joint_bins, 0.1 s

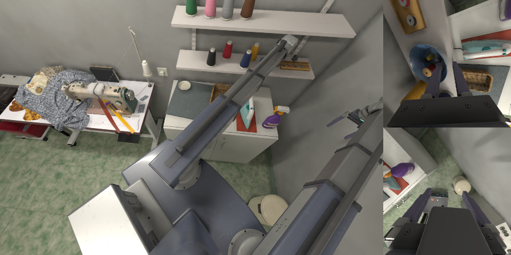R joints 0 150 192 0 -90 0, 794 -170 323, 0 0 -100, 0 -100 0, 80. L joints 8 159 198 -10 -72 119, 867 330 338, 28 20 -94, -76 -55 -34, 27. Torso joints 873. Camera 3 50 1004, 30 36 -89, 77 -64 0

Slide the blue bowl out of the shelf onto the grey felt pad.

128 128 128 128 128 128 255 128 129 129 128 127 128 0 128
